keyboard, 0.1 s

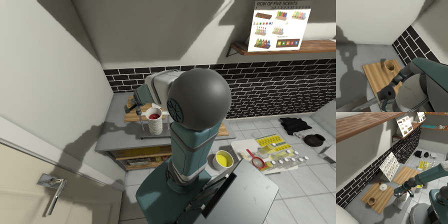R -188 532 472, 0 100 0, -55 0 84, 15, tips 14 26 124, 16 67 125, 7 45 69. Base. Head -39 49. Camera 1598, 0 75 66, 100 0 0

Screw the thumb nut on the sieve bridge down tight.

> z6 thumb 0 -2 0 index 0 2 0
